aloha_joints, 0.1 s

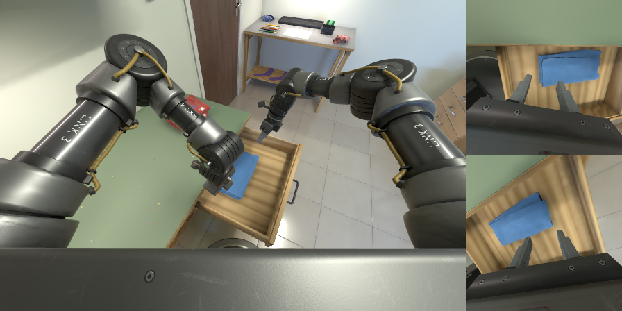R joints 92 14 -119 63 -55 26 -88, 629 -141 823, -6 26 -96, 79 -57 -21, 50. L joints 99 -6 -121 124 -68 -22 89, 389 45 823, 27 0 -96, 75 -63 21, 51. Torso joints 699. Base. Head 0 54. Camera 123 0 1385, 58 0 -81, 0 -100 0
[1.720, -0.105, -2.113, 2.166, -1.191, -0.390, 1.553, 0.46, 1.610, 0.244, -2.075, 1.097, -0.952, 0.462, -1.534, 0.46, 0.699, 0.000, 0.000, 0.000, 0.001, 0.951]

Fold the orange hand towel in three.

[1.734, -0.030, -2.108, 2.185, -1.162, -0.393, 1.444, 0.46, 1.617, 0.274, -2.037, 1.179, -0.968, 0.397, -1.449, 0.46, 0.699, 0.000, 0.000, 0.000, 0.003, 0.950]
